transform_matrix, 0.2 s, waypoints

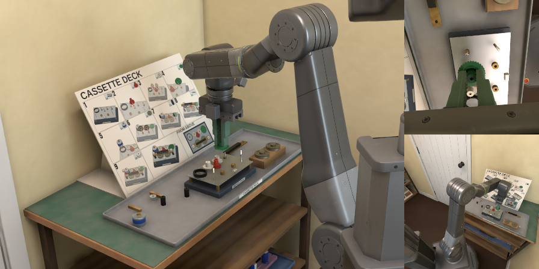R 498 214 904, -1 0 -100, -67 -75 0, 12. Base. Camera -882 353 1531, 91 -6 -40, -8 -100 -4
matrix: 0.746 -0.665 -0.006 0.498 -0.665 -0.746 0.001 0.214 -0.005 0.003 -1.000 0.904; gripper: 0.012
base: 0.000 0.000 0.000

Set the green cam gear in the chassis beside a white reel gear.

matrix: 0.746 -0.665 -0.001 0.517 -0.665 -0.746 -0.002 0.204 0.001 0.002 -1.000 0.893; gripper: 0.009
